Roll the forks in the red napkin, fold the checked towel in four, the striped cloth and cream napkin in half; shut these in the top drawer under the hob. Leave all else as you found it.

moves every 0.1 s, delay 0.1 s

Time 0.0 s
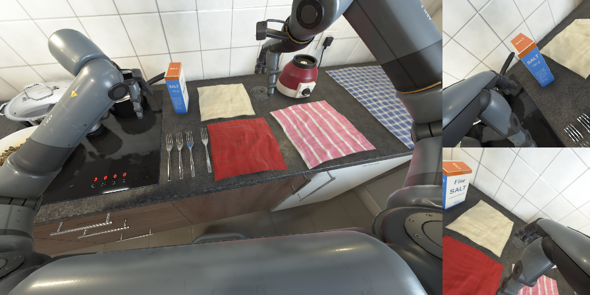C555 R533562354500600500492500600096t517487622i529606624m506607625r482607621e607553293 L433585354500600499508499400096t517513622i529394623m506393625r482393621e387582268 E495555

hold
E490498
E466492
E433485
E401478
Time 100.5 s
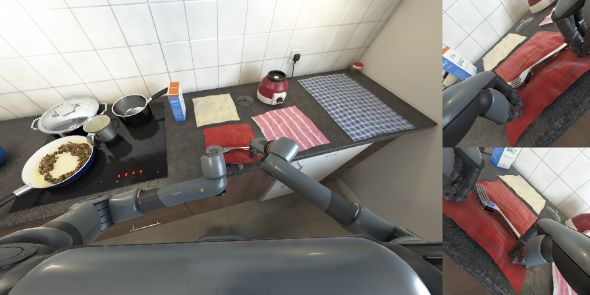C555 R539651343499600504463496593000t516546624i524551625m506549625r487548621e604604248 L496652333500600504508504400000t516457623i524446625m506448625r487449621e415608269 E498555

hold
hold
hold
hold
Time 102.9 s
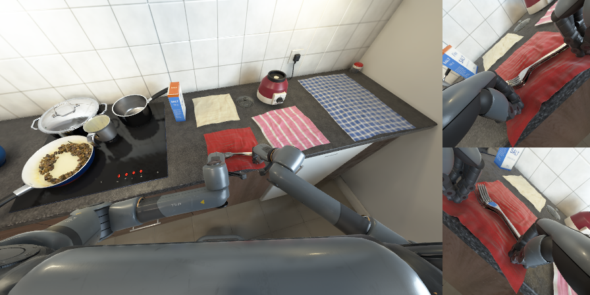C555 R541651334499600504463496593000t516546624i524551625m506549625r487548621e607602239 L498652324500600504508504400000t515452622i524446625m506448624r487453621e415611265 E498555

R502502493 L502502492
R503502492 L502502491
R503502492 L502502492
L501502495
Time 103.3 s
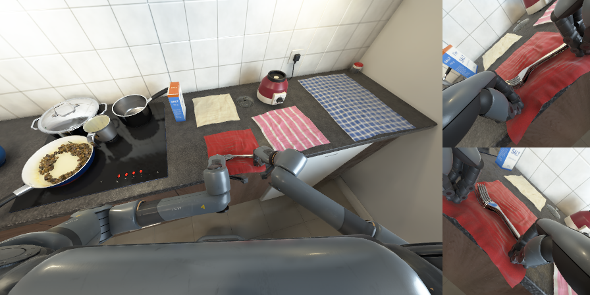C555 R542651331499600504463496593000t516546624i524551625m506549625r487548621e607601237 L499652321500600504508504400000t515452622i524447625m506448624r487453621e415611264 E498555

hold
hold
hold
hold
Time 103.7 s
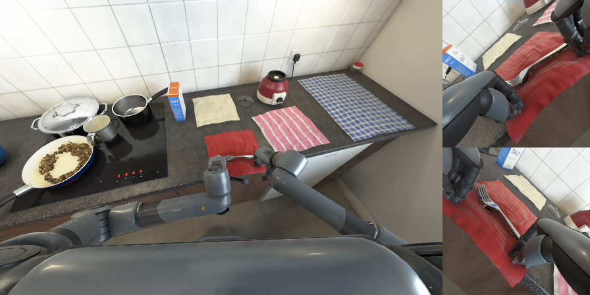C555 R542651331499600504463496593000t516546624i524551625m506549625r487548621e608601236 L499652321500600504508504400000t515452622i524447625m506448624r487453621e415612264 E498555

hold
hold
hold
hold
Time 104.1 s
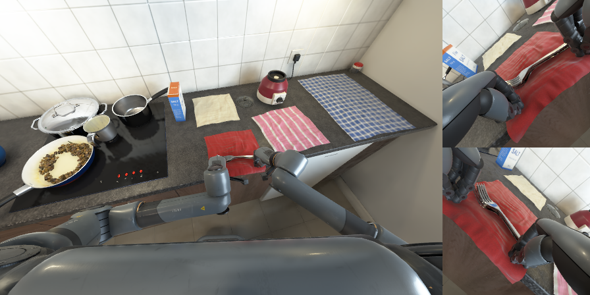C555 R542651331499600504463496593000t516546624i524551625m506549625r487548621e608601236 L499652321500600504508504400000t515452622i524447625m506448624r487453621e415612264 E498555

hold
hold
hold
hold
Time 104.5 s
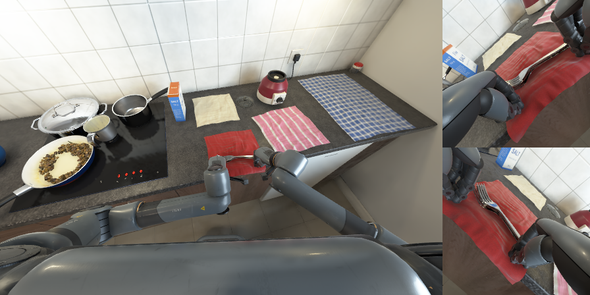C555 R542651331499600504463496593000t516546624i524551625m506549625r487548621e608601236 L499652321500600504508504400000t515452622i524447625m506448624r487453621e415612264 E498555

hold
hold
hold
hold
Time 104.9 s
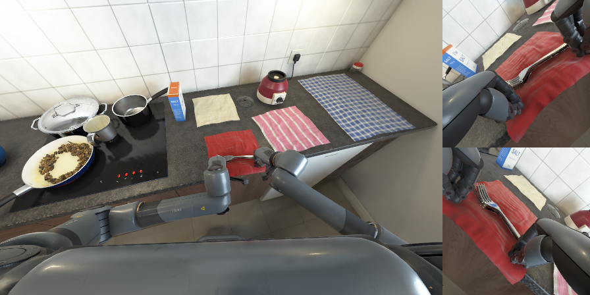C555 R542651331499600504463496593000t516546624i524551625m506549625r487548621e608601236 L499652321500600504508504400000t515452622i524447625m506448624r487453621e415612264 E498555

hold
hold
hold
hold
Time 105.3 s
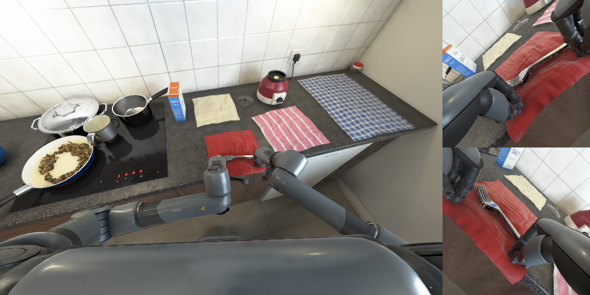C555 R542651331499600504463496593000t516546624i524551625m506549625r487548621e608601236 L499652321500600504508504400000t515452622i524447625m506448624r487453621e415612264 E498555

hold
hold
hold
hold
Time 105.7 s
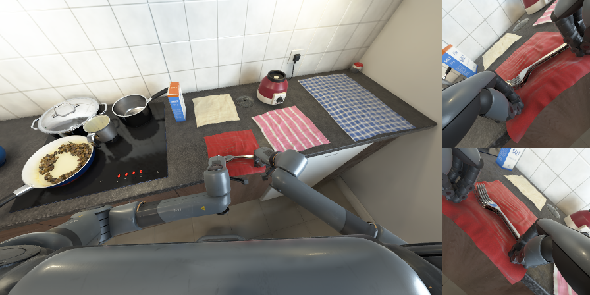C555 R542651331499600504463496593000t516546624i524551625m506549625r487548621e608601236 L499652321500600504508504400000t515452622i524447625m506448624r487453621e415612264 E498555

hold
hold
hold
hold
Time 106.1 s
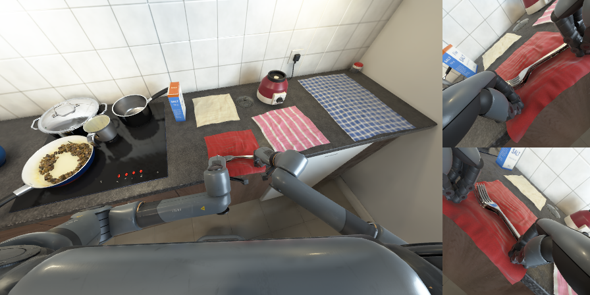C555 R542651331499600504463496593000t516546624i524551625m506549625r487548621e608601236 L499652321500600504508504400000t515452622i524447625m506448624r487453621e415612264 E498555

hold
hold
hold
hold
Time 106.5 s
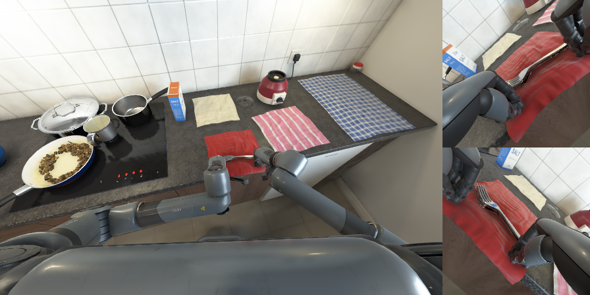C555 R542651331499600504463496593000t516546624i524551625m506549625r487548621e608601236 L499652321500600504508504400000t515452622i524447625m506448624r487453621e415612264 E498555

hold
hold
hold
hold
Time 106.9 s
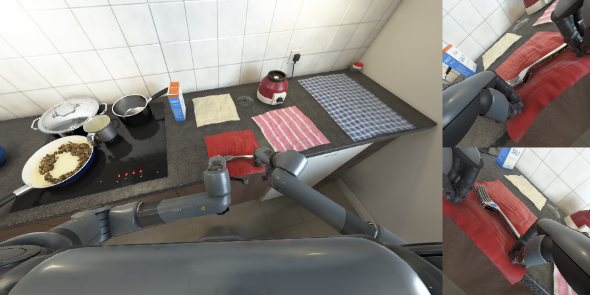C555 R542651331499600504463496593000t516546624i524551625m506549625r487548621e608601236 L499652321500600504508504400000t515452622i524447625m506448624r487453621e415612264 E498555

hold
hold
hold
hold
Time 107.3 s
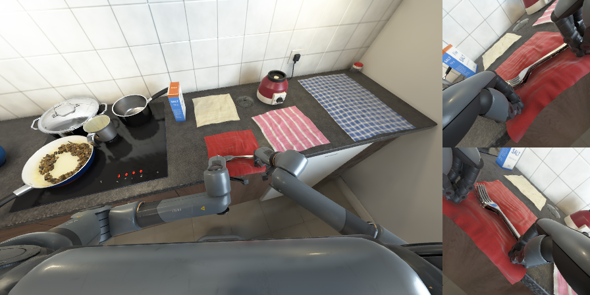C555 R542651331499600504463496593000t516546624i524551625m506549625r487548621e608601236 L499652321500600504508504400000t515452622i524447625m506448624r487453621e415612264 E498555

hold
hold
hold
hold
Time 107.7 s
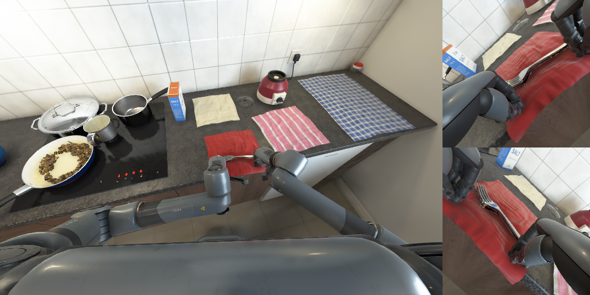C555 R542651331499600504463496593000t516546624i524551625m506549625r487548621e608601236 L499652321500600504508504400000t515452622i524447625m506448624r487453621e415612264 E498555

hold
hold
hold
R501497497500501501500t506533483i498479490m500489494 L501497497501498501500t506473485i498519491m500510495r500499500e502500502
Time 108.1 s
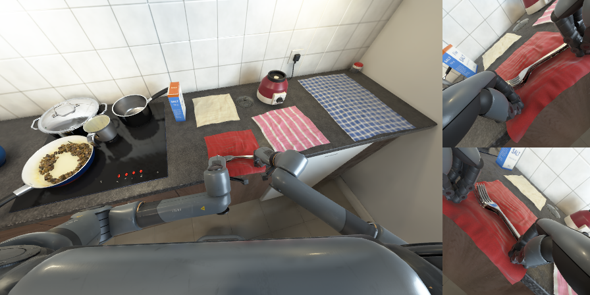C555 R542651331499600504463496593000t516546624i524551625m506549625r487548621e608601236 L499652321500600504508504400000t515452622i524447625m506448624r487453621e415612264 E498555

R501493494501502501500t504521491i499486494m500494496r500501500 L502492494501497501500t504485493i499512495m500505497r500497500e504501502
R501494494502502501500t502499498i500500499m500505500r499508500 L502492494502498500500t502506500i500498499m500495499r499493499
R501497495502501501500t501497500i500499499m500502499r500504500 L501497495502499500500t501508502i500499500m500498500r499494500
R501499497t501492500i500504499m500507500r499507500 L500500496t501512502i501494500m500493501r499490500
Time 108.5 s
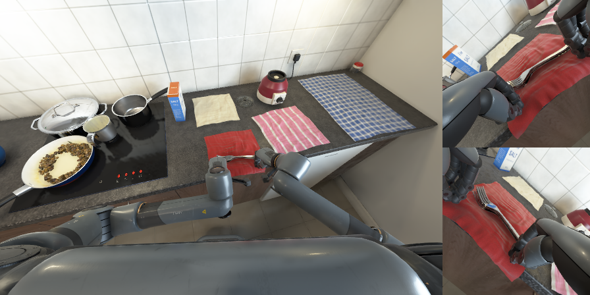C555 R542649329498600506465494594000t516544623i524553625m506551625r487552621e608601233 L499649318500600506511506401000t516455622i524445625m506446624r487448620e416612264 E498555

R501501497502500500500t500496500i500500499m500502500r500501500 L500501497501500500500t500507501i500498500m500497501r500495501
R501501498t501493500i501506500m500506500r499506500 L501501498502500500500t500510500i501493500m500493500r499492500
R501500497501500501500t500497500i500502500m500502500r500502500 L501500497502500501500t500502500i500499500m500499500r500499500
R501500497502500501500t500492500i501507500m500507500r499507500 L500500497502500501500t500506500i501494500m500494500r499494500
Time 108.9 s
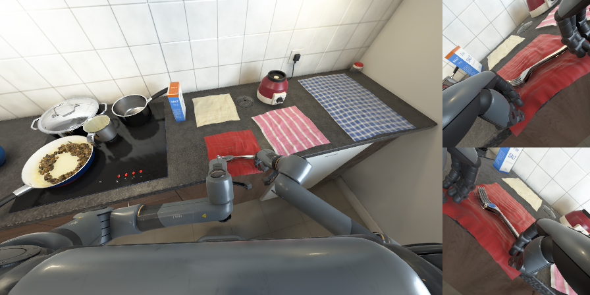C555 R542649327497600508465492593003t517537623i524557625m506556625r487557621e608600230 L500650317499600509511509401009t517466624i525440625m506440624r486440621e416612263 E498555

R501501497502500501500t500497500i500502500m500502500r500503500 L500500497502500500500t500502500i500498500m500498500r500498500
R501501497503500501500t500493500i501507500m500507500r499507500 L500501497503500500500t500508500i501493500m500493500r499493500
R501501497504500501500t500498500i500502500m500502500r500502500 L500501496504500500500t500502500i500498500m500499500r500499500
R502501496505500502500t500493500i501507500m500507500r499507500 L500501496505500501500t500506500i501494500m500494500r499494500
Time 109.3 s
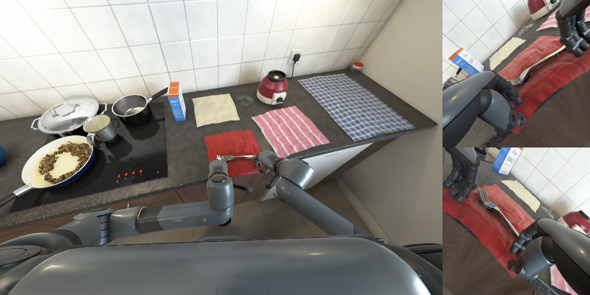C555 R543649326496599512465487593014t517531623i525562625m506562625r486563621e608600227 L500650316499599513511513401020t517471624i525435625m506435625r486435621e416612262 E498555

R502501496505500502500t500498500i500502500m500502500r500502500 L501502496505500501500t500502500i500498500m500498500r500498500
R502502497505500502500t500493500i501507500m500507500r499507500 L501503496505500500500t500507500i501493500m500493500r499493500
R501503497505500502500t500498500i500502500m500502500r500502500 L501502496505500500500t500502500i500499500m500499500r500499500
R500503497505500502500t500493500i501507500m500507500r499507500 L500502497505500501500t500506500i501494500m500494500r499494500
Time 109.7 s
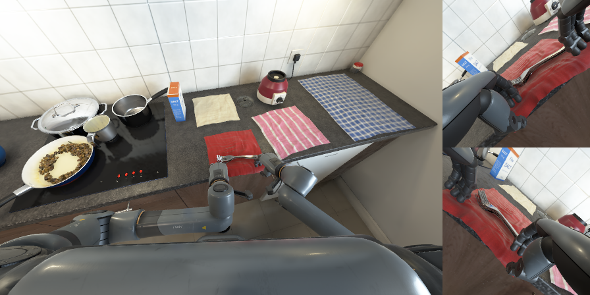C555 R544650325493598519466479592025t517526623i525568625m506568625r486568621e606600221 L500651315498598520511520403030t516476624i526430625m506430625r485430621e415613261 E498555

R500503498505500502500t500489500i501510500m500510500r499510500 L500503498506500501500t500509500i501492500m500491500r499492500
R501503499509500503500i501510500m500510500 L500504499509500501500
R501504499513500505500 L500504499513500502500m500495500e499499502
R500505499514500505500r500502500 L499505499515500502500e500499503
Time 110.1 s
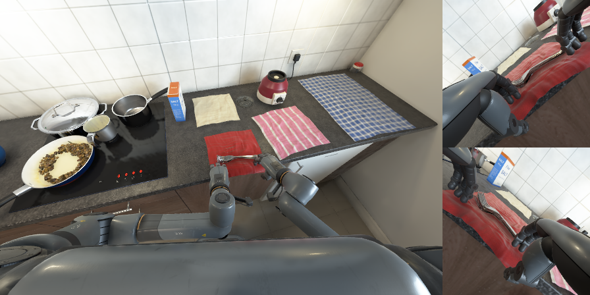C555 R544651325488595530467467588045t517516624i526578625m506578625r485578621e602601213 L500652314496595532511532406046t516484624i526422625m506421625r485422621e415613260 E498555

R500505499514500505500 L499506500515500501500
R500506500514500505500 L500506500515500501500
R500507501514500506500 L500506500515500502500
R499506501514500506500 L500506500515500502500
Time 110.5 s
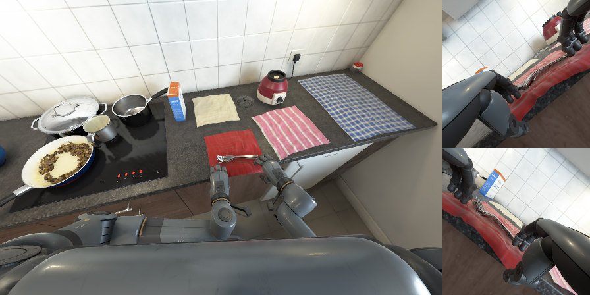C555 R544653325481585550470447579048t516515623i526579625m506579625r485579621e589605202 L500654315494585553510553416048t516485624i526421625m506421625r485421621e416613260 E498555

R499506501514500505500 L500506501515500502500
R499506502514501505500 L500506502515500502500
R499505503515501506500 L500506503515500501500e509501505
R498505503515500506500 L499506504515500501500
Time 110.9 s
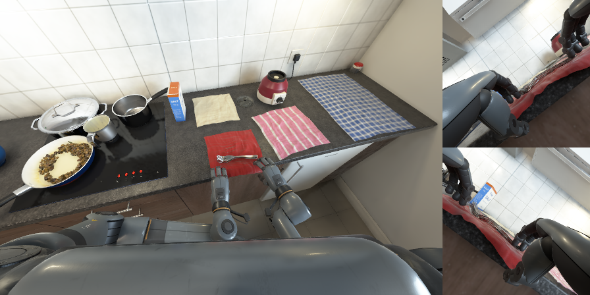C555 R543655326475570567475429566048t516515623i526579625m506579625r485579621e572610197 L500656316492570571508572431048t516486624i526421625m506421625r485421621e419615261 E498555

R498505503513500505500 L499504504514500502500
R500503503508500503500 L499503502508500502500
hold
hold
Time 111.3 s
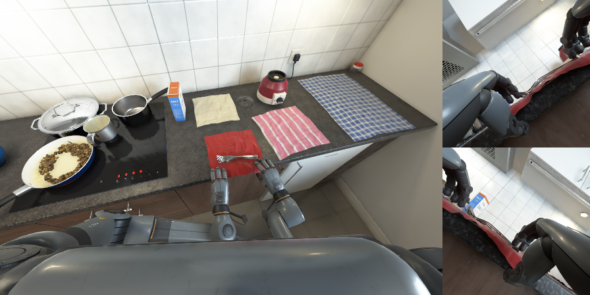C555 R543656328471557577480418554048t516515623i526579625m506579625r485579621e564613199 L499657317491557582506582443048t516486624i526421625m506421625r485421621e423615262 E498555

hold
L500500500
Ri500499500m500499500 Lm500501500
R499500501 L500500502
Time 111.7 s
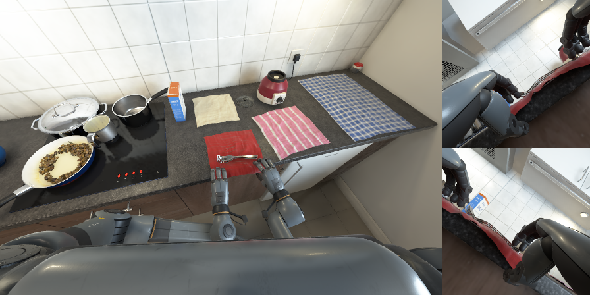C555 R543656328471557577480418554048t516515623i526579625m506579625r485579621e564613200 L499657317491557581506582443048t516486624i526421625m506421625r485421621e423615262 E498555

R499500503t500502500r500499500 L499500503t500499500i500501500r500501500
R500500504t500501500 L499500504
R500500504t500503500i500497500m500497500r500497500 L499500504t500497500i500503500m500503500r500503500
R500500502t500504500i500498500m500498500 L500499502t501496500i500502500m500502500
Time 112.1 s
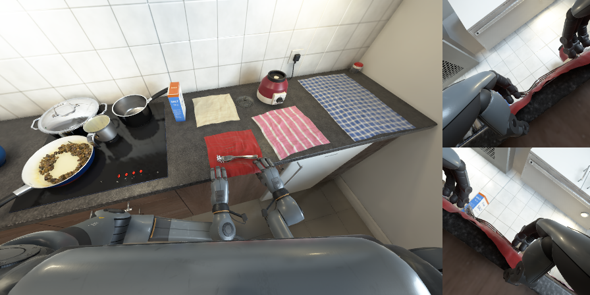C555 R543656329471557577480418554046t517515623i526578625m506578625r485578621e565614201 L499657319491557581506582443046t516485624i526422625m506422625r485422621e423615262 E498555

R501499500t501512498i500494499m500496499r501494500 L500497500t501488498i500506499m500504499r500504500
R501497498t500503500i500497500m500497500r500497500 L500497499t501491498i500504499m500502499r500505500
R500497498t501508499i500495499m500496499r501494500 L500497499t500494500i500503500m500502500r500506500
R500498499t500498501i500500501m500499500r500498500 L500497499t500496500i500502500m500502500
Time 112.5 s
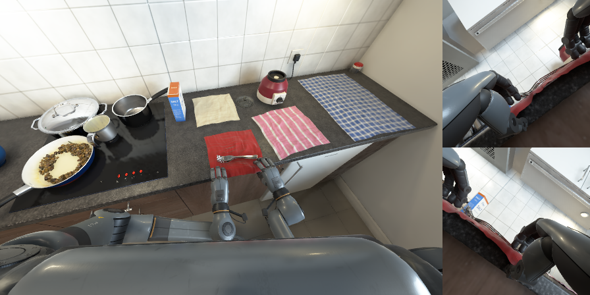C555 R543655329471557577480418554035t517523623i526573624m506574624r485573621e565613201 L499656319491557581506582443035t517478623i526427624m506425624r485427621e423615263 E498555

R500498499t500503500i500498500m500499500r500496500 L500498499r500503500
R501497499t501513497i499493499m500496499r500497500 L500498499t500496499i500502500m500503500r500503500
R501497499t500501500i500497500m500496500r500499500 L500497499i500502500
Rt500508499i500495500r500497500 Lt500496500i500502500m500502500r500502500
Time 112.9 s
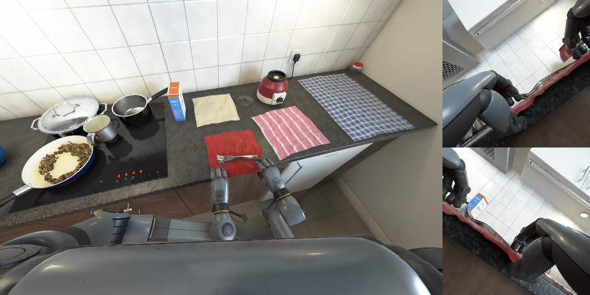C555 R543654329471557577480418554023t518530622i525568624m506571624r485569621e565613200 L499655318490557581506582443030t517475623i526429624m506428624r486432621e422615262 E498555

Rt499493502i500501501m500500501r500501500 Lt500497500i500502500m500502500r500502500
Rm500500501 L500500500t500497500i500502500m500502500r500502500
Lt500496500i500502500m500502500r500502500
Ri500501500 Li500502500m500502500r500502500
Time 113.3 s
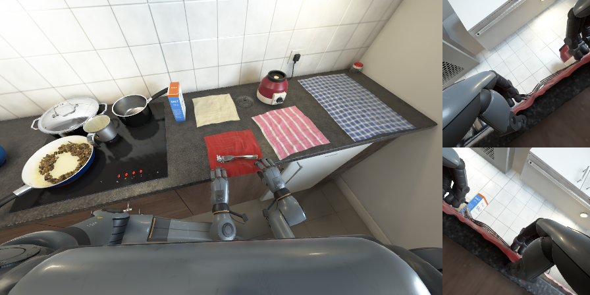C555 R543654329471557577480418554027t517526623i525568625m506570625r485569621e565613200 L499655318490557581506582443026t517474623i525432624m506430624r486434621e422615262 E498555

Lt500502501i500499501m500500501r500496500
Rt500502500i500498500m500497500r500497500 Li500500501m500502500r500498500
R500499499t500505499i500497499m500498499r501493500 L500499500t500498500m500501500r500502500
R500498498t500503500i500498500m500497500r500498500 L500498499t500492498i500504499m500502499r500505500
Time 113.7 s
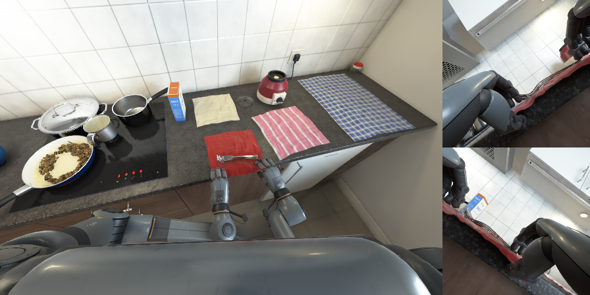C555 R543654329471557577480418554026t517525624i525568625m506568625r486568621e565613200 L499655318491557581506582443026t517474624i525432625m506432625r486432621e422615262 E498555

R500498498t500502500m500499500r500495500 L500498499
R501498499t501505499i500497500m500498500 L500498499i500503499m500502500r500503500
R501498499t500503500i500496500m500496500r500497500 L500498499m500501500
R501498499t500502500i500499500m500499500r500497500 L500498499
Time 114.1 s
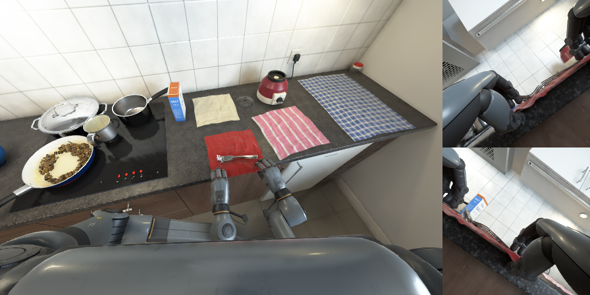C555 R543653328471557577480418554017t517531623i525564624m506565625r486562621e565612199 L499654317491557581506582443016t517468622i525436624m506434624r486438621e422615262 E498555

R500498499t500506499i500497499m500497499r500497500 L500498499t500498500
R500498499t500502500i500496500m500495500 L500498499
R500499498t500503500 L500499499i500501500m500501500
R500499499t500501501i500497501m500496501r500497500 L500499499t500498500i500502500
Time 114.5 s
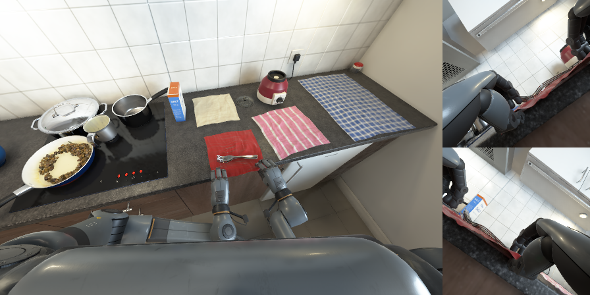C555 R543652327471557577480418554010t517534623i525560624m506560625r486559621e566612198 L499653317490557581506582443014t517466622i525436624m506434624r486438621e422615262 E498555

R500498499t500502501i500496500m500497500r500498500 L500499499t500497500r500501500
Rt500501500i500499500m500499500r500496500 L500499499t500503502i500499501m500501501r500502500
R501499499t500507498i500495499m500496499r501494500 L500499498t500500502i500502501m500504501r500505500
Rt501513495i499492497m500495498 Lt500499501i500503500r500505500
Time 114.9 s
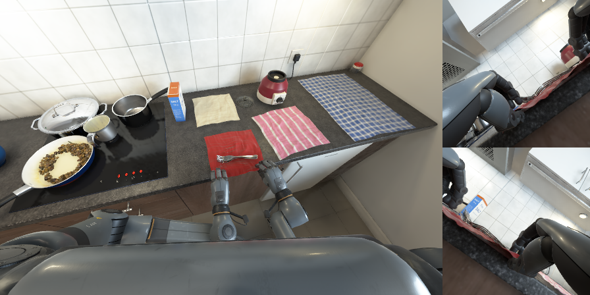C555 R543652327471557577480418554006t517535624i524558625m506558625r487556621e566611197 L499652316490557581506582443014t517466623i525437624m506435625r486440621e421615262 E498555

Rt501514495i499491497m500494498 L500499500t500495500i500505500m500505500r500505500
Lt500494500i500505500m500506500r500505500
Li500504500m500506500r500505500
R500499500r500499500 Lt500495500i499505500m500506500r500505500
